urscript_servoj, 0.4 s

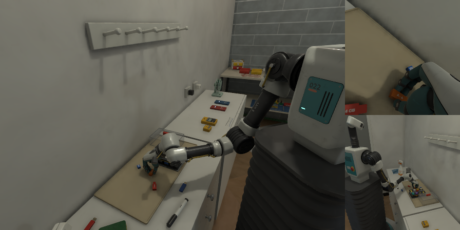R joints 12 8 80 -18 -64 47, 496 -360 844, 0 0 -100, 74 -68 0, 12, tips 15 34 125, 24 60 125, 6 61 125, -10 40 64, -21 39 58. Torso joints 456. Base. Camera 558 311 1487, -23 -86 -45, -96 27 -3
servoj([0.2080, 0.1463, 1.3877, -0.3174, -1.1219, 0.8174])
rq_move(224)
set_thumb([0.015, 0.034, 0.125])
set_index([0.024, 0.060, 0.125])
set_middle([0.006, 0.061, 0.125])
set_ring([-0.010, 0.040, 0.064])
set_little([-0.021, 0.039, 0.058])
set_torso([0.456])
set_base([0.000, 0.000, 0.0000])

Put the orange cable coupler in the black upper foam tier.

servoj([0.1948, 0.2128, 1.5552, -0.2323, -1.2691, 0.7680])
rq_move(255)
set_thumb([0.017, 0.050, 0.120])
set_index([0.023, 0.053, 0.123])
set_middle([0.006, 0.054, 0.122])
set_ring([-0.010, 0.040, 0.060])
set_little([-0.020, 0.039, 0.055])
set_base([0.000, 0.000, 0.0002])
